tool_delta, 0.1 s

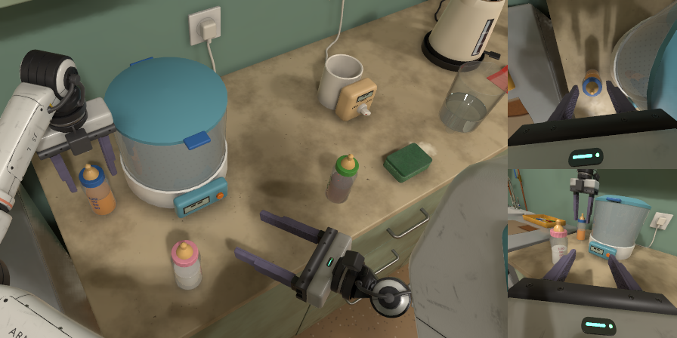R 41 720 381, -84 19 50, 51 -1 86, 80. L -274 693 486, -1 100 2, 84 0 54, 68. Camera 809, 4 80 60, 100 -6 0

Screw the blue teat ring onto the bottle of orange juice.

R500500500 L499500484500509500500
